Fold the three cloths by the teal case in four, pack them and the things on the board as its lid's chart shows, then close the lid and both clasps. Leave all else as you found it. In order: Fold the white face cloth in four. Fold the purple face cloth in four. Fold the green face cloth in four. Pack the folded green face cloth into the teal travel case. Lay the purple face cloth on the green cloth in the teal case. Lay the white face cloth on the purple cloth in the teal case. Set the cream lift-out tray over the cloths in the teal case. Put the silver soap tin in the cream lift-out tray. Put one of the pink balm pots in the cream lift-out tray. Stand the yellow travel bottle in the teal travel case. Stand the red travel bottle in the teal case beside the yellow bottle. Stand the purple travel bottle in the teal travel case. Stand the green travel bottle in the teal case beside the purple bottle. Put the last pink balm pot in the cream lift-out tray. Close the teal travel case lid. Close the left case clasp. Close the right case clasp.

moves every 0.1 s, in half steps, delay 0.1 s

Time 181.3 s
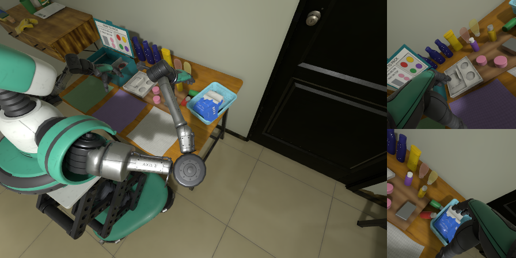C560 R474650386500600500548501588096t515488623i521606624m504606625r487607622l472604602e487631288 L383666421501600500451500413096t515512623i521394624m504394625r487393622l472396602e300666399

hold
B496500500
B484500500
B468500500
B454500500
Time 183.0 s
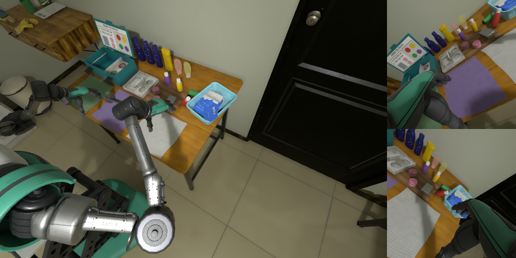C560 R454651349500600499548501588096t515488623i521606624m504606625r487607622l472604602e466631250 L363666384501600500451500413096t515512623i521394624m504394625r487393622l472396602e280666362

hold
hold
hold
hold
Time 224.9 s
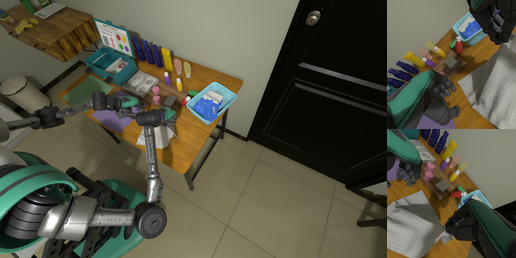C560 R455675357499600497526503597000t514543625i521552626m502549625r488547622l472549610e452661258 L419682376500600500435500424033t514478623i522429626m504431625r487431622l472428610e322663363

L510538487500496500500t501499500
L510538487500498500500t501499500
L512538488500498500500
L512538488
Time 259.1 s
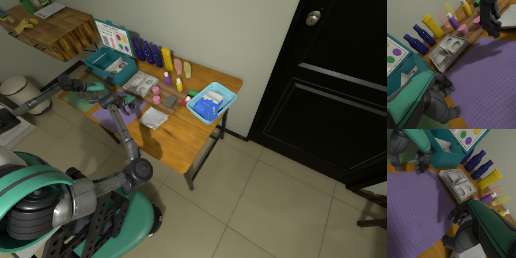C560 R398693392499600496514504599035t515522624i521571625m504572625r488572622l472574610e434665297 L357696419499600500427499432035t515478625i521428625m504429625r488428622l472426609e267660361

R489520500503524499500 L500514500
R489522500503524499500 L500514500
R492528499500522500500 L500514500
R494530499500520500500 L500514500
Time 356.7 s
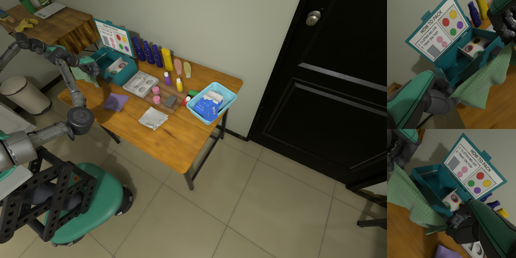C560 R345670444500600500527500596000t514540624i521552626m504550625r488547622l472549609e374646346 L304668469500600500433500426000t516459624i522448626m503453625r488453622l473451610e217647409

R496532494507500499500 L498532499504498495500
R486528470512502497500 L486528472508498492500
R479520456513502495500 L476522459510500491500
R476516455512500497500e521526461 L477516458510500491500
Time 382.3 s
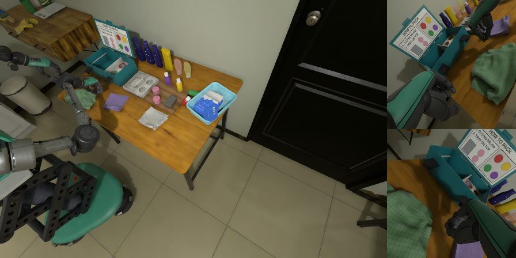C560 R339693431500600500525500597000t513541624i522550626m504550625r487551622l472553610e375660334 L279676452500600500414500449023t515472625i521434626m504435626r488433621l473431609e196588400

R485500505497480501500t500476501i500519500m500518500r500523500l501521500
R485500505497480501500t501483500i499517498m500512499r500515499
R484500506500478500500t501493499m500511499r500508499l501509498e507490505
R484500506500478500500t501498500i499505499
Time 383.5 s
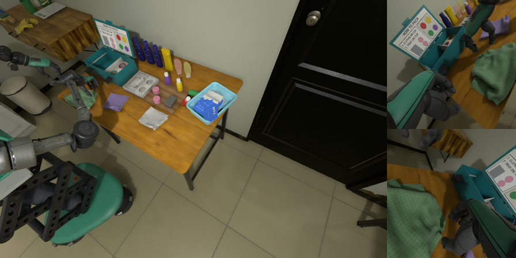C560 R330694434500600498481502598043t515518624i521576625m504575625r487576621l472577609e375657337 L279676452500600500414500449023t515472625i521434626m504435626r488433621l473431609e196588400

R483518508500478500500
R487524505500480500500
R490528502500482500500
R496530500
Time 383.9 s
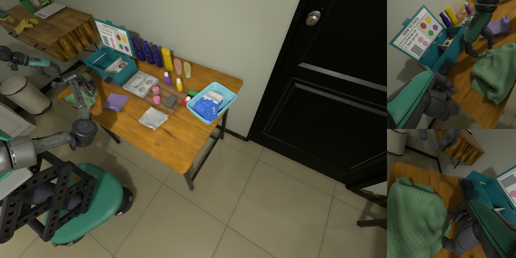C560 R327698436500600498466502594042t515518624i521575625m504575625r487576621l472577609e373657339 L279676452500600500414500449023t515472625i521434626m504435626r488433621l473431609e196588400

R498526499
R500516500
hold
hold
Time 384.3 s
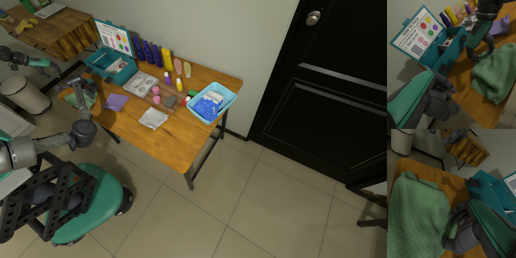C560 R326703436500600498461502592042t515518624i521575625m504575625r487576621l472577609e372658339 L279676452500600500414500449023t515472625i521434626m504435626r488433621l473431609e196588400

hold
R501500498
R501504498
R500506500
R500508500
hold
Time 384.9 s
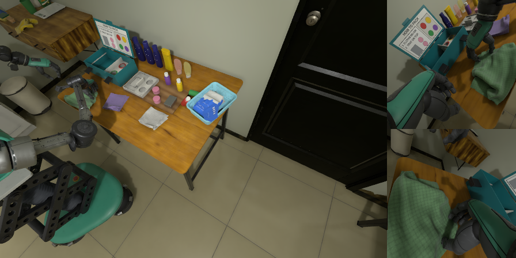C560 R326704436500600498461502592042t515518624i521575625m504575625r487576621l472577609e372658338 L279676452500600500414500449023t515472625i521434626m504435626r488433621l473431609e196588400

R501508498
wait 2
R501508498500500500500m500501501
R501508498502500501500
R501508498502500501500m500502501
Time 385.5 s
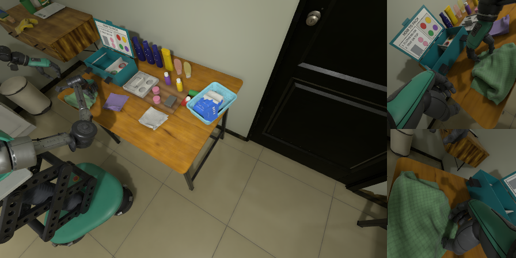C560 R326704436500600499461501592042t515518624i521575625m504575625r487576621l472577609e372658338 L279676452500600500414500449023t515472625i521434626m504435626r488433621l473431609e196588400

R501506498t500501501
hold
hold
hold
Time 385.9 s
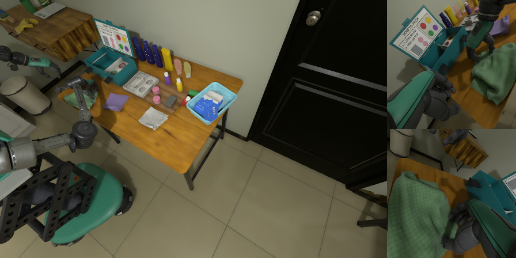C560 R326703436500600500461500592042t515518625i521575625m504576626r487576621l472577609e372659338 L279676452500600501414500449023t515472625i521434626m504435626r488433621l473431609e196588400

hold
Rm501501500
R500508500498500499500
R500508500496500498500
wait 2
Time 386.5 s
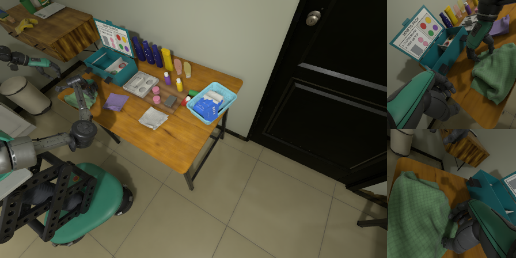C560 R326704436500600499461501592042t515518625i521575625m505576625r487576621l472577609e372658338 L279676452500600501414500449023t515472625i521434626m504435626r488433621l473431609e196588400

R501506498t500501499m499500500
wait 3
Rm500500501
R501506498500500500500t500499500
R501506498502500501500
R503508499502500501500
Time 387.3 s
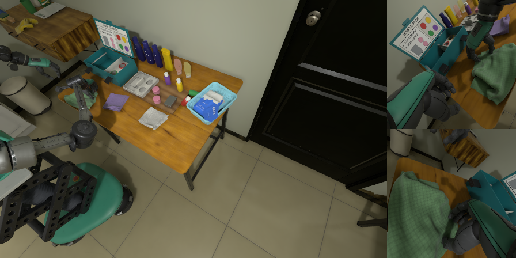C560 R326704436500600500461500592042t515519624i521575625m504575625r487576621l472577609e372658338 L279676452500600501414500449023t515472625i521434626m504435626r488433621l473431609e196588400

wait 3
Rt500500501
hold
hold
R501508498
Rt500502500i500497500m500497500r500497500l501496500
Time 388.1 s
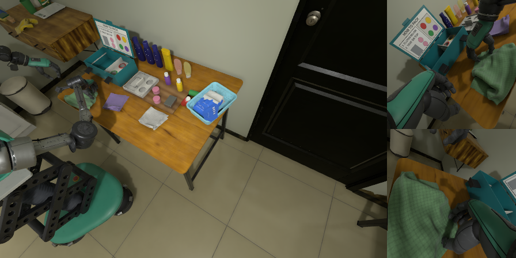C560 R326704436500600500461500592041t515519625i521575625m504575626r487576621l472577609e372659338 L279676452500600501414500449023t515472625i521434626m504435626r488433621l473431609e196588400

Rt500505500i500495500m500494500r500495500l501493500
Ri500495500r500495500
Rt500505500i500495500m500494500r500495500l500494500
R503506499t500506500i500495500m500494500r500495500l500495500
Ri500495500m500494500r500495500l500496500
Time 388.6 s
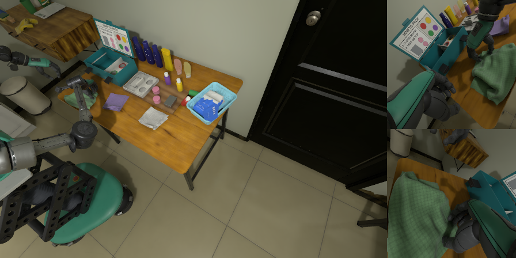C560 R326703435500600500461500592034t514521625i521570625m504569626r487570621l473570609e372659338 L279676452500600501414500449023t515472625i521434626m504435626r488433621l473431609e196588400

Rt501506500i500495500m500494500r500495500l500496500
Rt500507500i500495500m500494500r500495500l500496500
Rt500507500i500495500m500494500r500495500l500496500
R500508500t500507500i500494500m500494500r500495500l500496500
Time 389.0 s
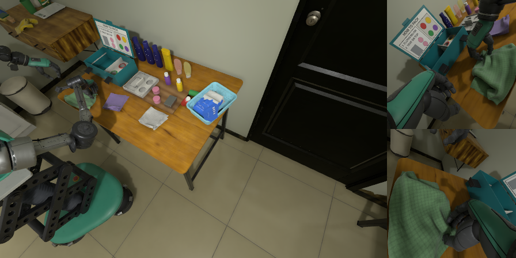C560 R326703435500600500461500592022t515525625i521563626m504562626r487564622l473565609e372659338 L279676452500600501414500449023t515472625i521434626m504435626r488433621l473431609e196588400

Rt501508500i500494500m500494500r500495500l500496500
Rt501508499i500494499m500494499r500495500l500496500
R502508501t501509499i500494500m500494500r500495500l500496500
Rt501508499i500495500m500494500r500495500l500496500
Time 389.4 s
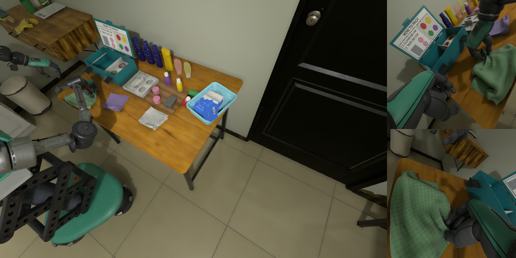C560 R326703435500600500461500592008t514532625i521556625m504554626r487557622l472560609e372659338 L279676452500600501414500449023t515472625i521434626m504435626r488433621l473431609e196588400

R502506501i500495500m500495500r500495500l500496500
Rt500506500i500494499m500496500r500495500l500496500
Rt500503499i500497499m500498499r500494500l500494500
R501508498t501517494i499491496m501494497l500494500
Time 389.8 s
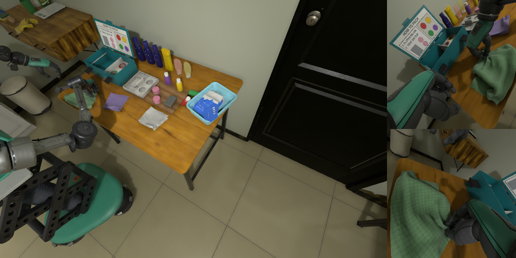C560 R326703436500600500461500592000t515537625i522552626m504549626r487551622l472555609e372659338 L279676452500600500414500449023t515472625i521434626m504435626r488433621l473431609e196588400

Rt503531487i498484493m501490495
Rt505539480i497480490m501488493
hold
hold
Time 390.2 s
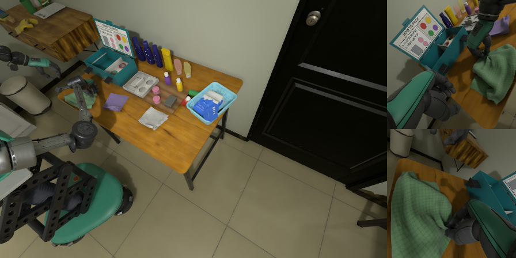C560 R326703436500600500461500592000t514537625i519550625m503549626r487547622l472549609e372659338 L279676452500600501414500449023t515472625i521434626m504435626r488433621l473431609e196588400

Rm499487493
hold
hold
hold
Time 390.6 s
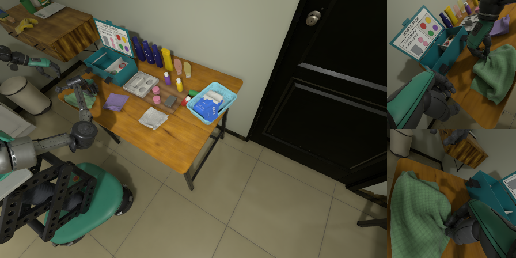C560 R326704436500600501461499592000t515538625i522551626m503548625r487547622l472549609e372659337 L279676452500600500414500449023t515472625i521434626m504435626r488433621l473431609e196588400

hold
hold
R503498499
R504488500500502500500
R507474499500504500500
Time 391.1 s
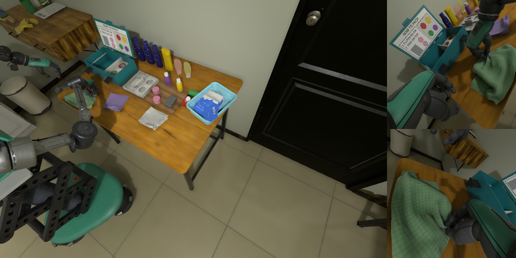C560 R326703435500600500461500592000t515539625i522551626m503547625r487547622l472549609e372659337 L279676452500600500414500449023t515472625i521434626m504435626r488433621l473431609e196588400

R510464498500504500500
R512464497500504500500
R517470496500504500500
R521474496498506499500
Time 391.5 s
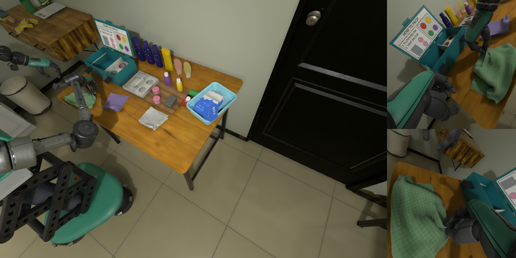C560 R328697435500600500464500593000t515539625i522551626m503547625r487547622l472549609e374657337 L279676452500600500414500449023t515472625i521434626m504435626r488433621l473431609e196588400

R525476498498506499500
R529476497500506500500
R534478497500506500500
R539484495500506500500
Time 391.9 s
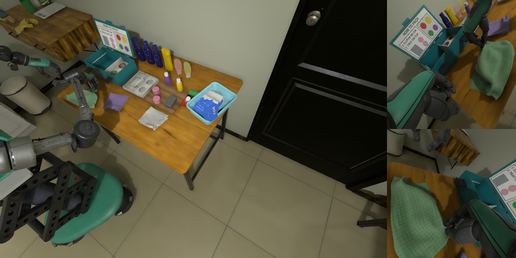C560 R334692434500600500468500595000t515539625i522551626m503547625r487547622l472549609e377656336 L279676452500600500414500449023t515472625i521434626m504435626r488433621l473431609e196588400

R541488496499506502500
R536492496
R528494496500502500500
R516496498
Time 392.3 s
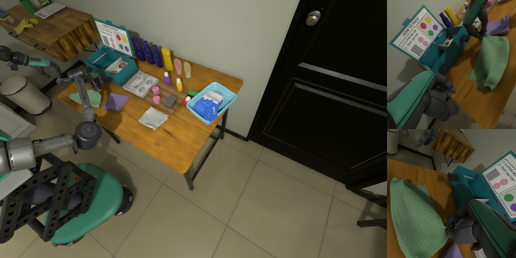C560 R342690434499600500471500596000t515539625i522551626m503547625r487547622l472549609e380654334 L279676452500600500414500449023t515472625i521434626m504435626r488433621l473431609e196588400

hold
R500500500
hold
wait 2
L514500497500504500500t500504500i500496500m500496500r500497500l500497500
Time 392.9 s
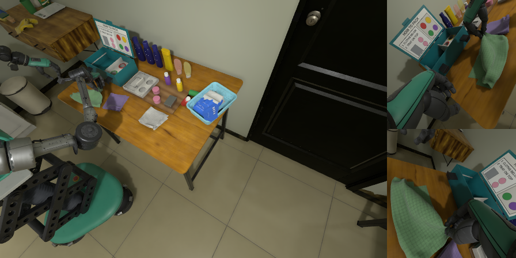C560 R343689434500600500472500596000t515539625i522551626m503547625r487547622l472549609e381654333 L279676452500600500414500449023t515472625i521434626m504435626r488433621l473431609e196588400

L528502495500510500500t500507500i500493500m500493500r500493500l500493500
R500500500500502500500 L546504494500514500500
L554508495500518500500
L557514494500520500500
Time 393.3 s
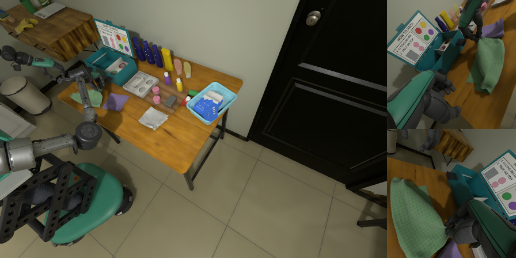C560 R343689434500600500472500596000t515539625i522551626m503547625r487547622l472549609e381654333 L286677451500600501410500456035t515478625i521428626m504428626r487427622l473425609e199588403

L553518492500520500500
L550520491500520500500
L548522490501522498500
L543526492499522497500
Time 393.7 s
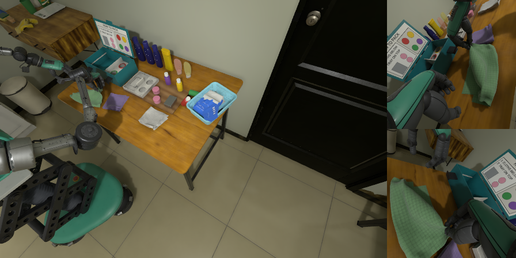C560 R343689434500600500472500596000t515539625i522551626m503547625r487547622l472549609e381654333 L297681450499600500405499469036t515479625i521428626m504428626r487426622l473425609e208591409

L538528492499520497500
L534530493500518500500
L530530491500518500500
L528538490501516498500
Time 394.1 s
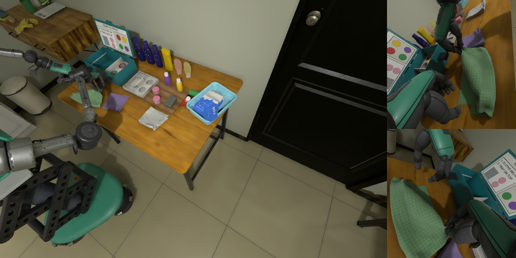C560 R343689434500600500472500596000t515539625i522551626m503547625r487547622l472549609e381654333 L305687448500600500401500483036t515479625i521428626m504428626r487426622l473425609e214598414

L525544491501514498500
L518550493501510498500
L511550494501510498500e522528509
L503542497e521516507
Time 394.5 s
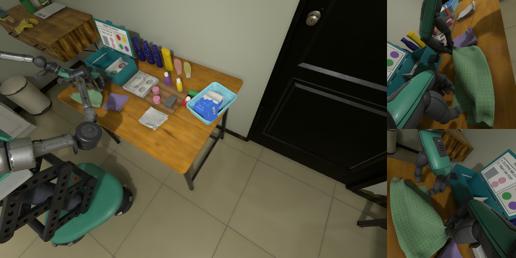C560 R343689434500600500473500596000t515539625i522551626m503547625r487547622l472549609e381654333 L309696446500600500400500493036t515479625i521428626m504428626r487426622l473425609e219605417

L500528500500502500500
L498516499
hold
hold
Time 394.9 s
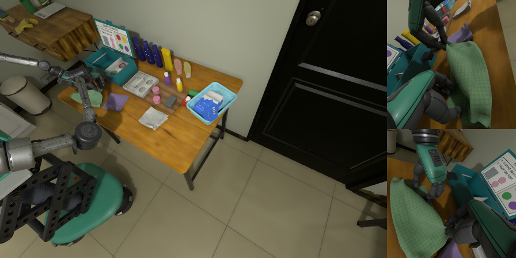C560 R343689434500600500472500596000t515539625i522551626m503547625r487547622l472549609e381654333 L310702446500600500400500495036t515479625i521428626m504428626r487426622l473425609e222608418

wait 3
L500502500
L500504500
L500506500
L500508500m500499500
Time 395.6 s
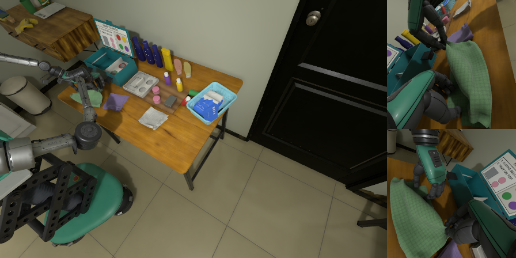C560 R343689434500600500472500596000t515539625i522551626m503547625r487547622l472549609e381654333 L310702446500600500400500495036t515479625i521428626m504428626r487426622l473425609e223608418

hold
Li500499500
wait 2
Lt500497500i500502500m500502500r500503500l500503500
Lt500495500i500505500m500505500r500505500l500505500
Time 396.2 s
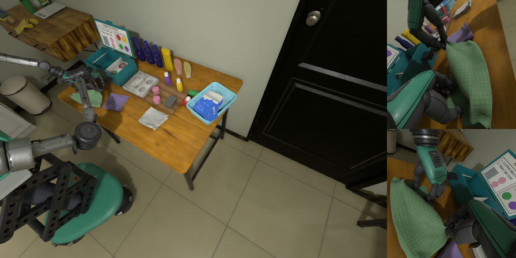C560 R343689433500600500472500596000t515539625i522551626m503547625r487547622l472549609e381654333 L310702446500600500400501495037t515480624i521428625m504428625r487426622l473425609e223608418

L498506499r500505500l500505500
Lt500494500i500505500m500505500r500505500l500505500
Lt500495500i500505500m500505500r500505500l500505500
Lt500495500i500505500m500505500r500505500l500505500
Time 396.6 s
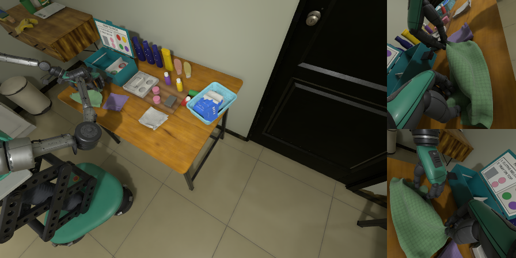C560 R343689433500600500472500596000t515539625i522551626m503547625r487547622l472549609e381654333 L310702446500600500400500495028t515476625i521432625m504433625r487432622l473430609e223608418

Lt500494500i500505500m500505500r500505500l500505500
Lt500494500i500505500m500505500r500505500l500505500
Lt501494500i500505500m500505500r500505500l500505500
Rt504536481 Lt501494500i500506500m500505500r500505500l500505500
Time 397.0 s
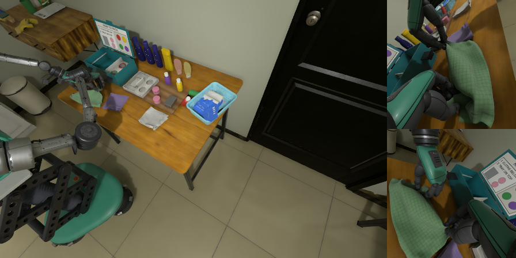C560 R343689433500600500472500596000t515539625i522551626m503547625r487547622l472549609e381654333 L310702446500600500400500494016t514470625i521439626m504440625r487439622l472437609e223608418

Lt501493500i500506500m500505500r500505500l500505500
Lt500493500i500506500m500505500r500505500l500505500
Lt500493499i500507499m500505500r500505500l500505500
Lt500493499i500507499m500505500r500505500l500505500
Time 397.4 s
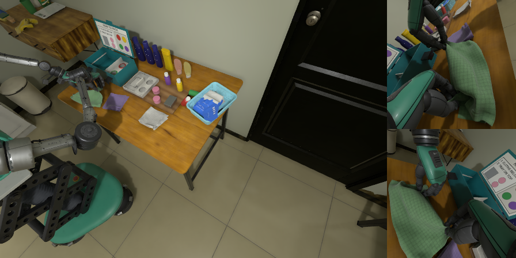C560 R343689433500600500473500596000t515539625i522551626m503547625r487547622l472549609e381654333 L310702446501600500400501495005t515464625i521444626m504445625r487445622l472443609e223608418

Lt500493500i500507499m500505500r500505500l500505500
Li499502499m500506500r500505500l500505500
L496508498t502484494i498510496m500505497r500504500
Lt504469486i498519492m501510494
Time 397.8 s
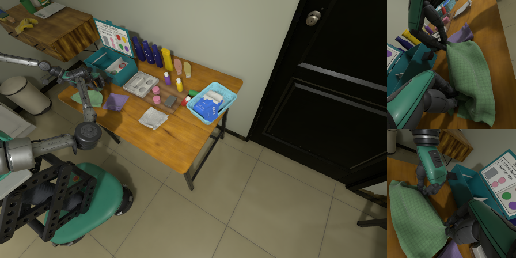C560 R343689433500600500473500596000t515539625i522551626m503547625r487547622l472549609e381654333 L310702446501600500400501494000t514462626i522447627m504449627r487451622l472449609e223608418

Lt506459479i498524489m501512493
hold
hold
hold
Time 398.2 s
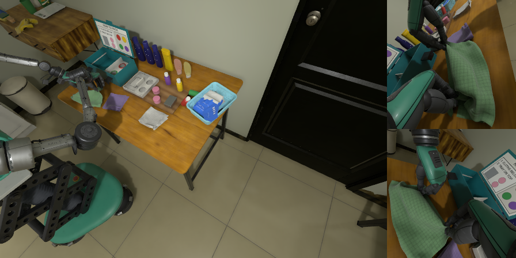C560 R343689433500600500472500596000t515539625i522551626m503547625r487547622l472549609e381654333 L310702446501600500400501494000t513461626i520447626m502450626r487453622l472451609e223608418

L498506499
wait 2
L496498500
L495488502
L494474504
L493464506
